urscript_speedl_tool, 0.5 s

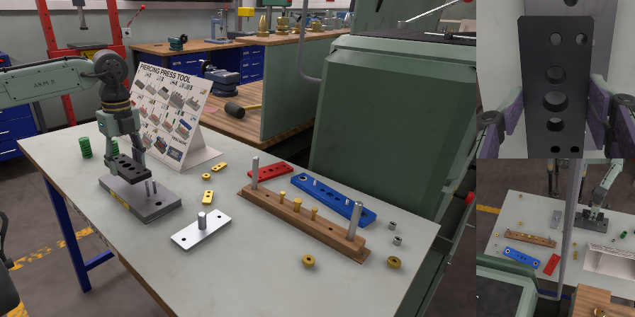R -282 382 675, 0 100 -1, 68 1 73, 58. Base. Camera 485, 1 47 88, 100 -2 0

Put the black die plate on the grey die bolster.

speedl(in_tool([-0.010, 0.027, 0.036, 0.00, 0.00, 0.00]), a=5)
rq_move(153)
set_base([0.000, 0.000, 0.000])
